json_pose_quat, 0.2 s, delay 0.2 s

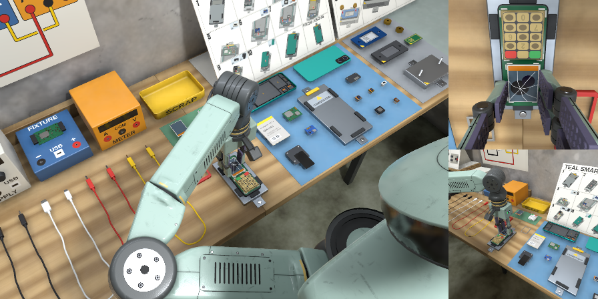R 589 2 840, 4 0 -100, 0 100 0, 34. Base. Camera 146 309 1648, 49 -31 -81, -56 -83 -2
{"arm": {"position": [0.589, 0.002, 0.840], "rotation": [0.020, 0.000, 1.000, 0.000], "gripper": 0.034}, "base": [0.000, 0.000, 0.000]}

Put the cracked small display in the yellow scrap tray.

{"arm": {"position": [0.589, 0.002, 0.843], "rotation": [0.021, 0.000, 1.000, -0.001], "gripper": 0.028}}
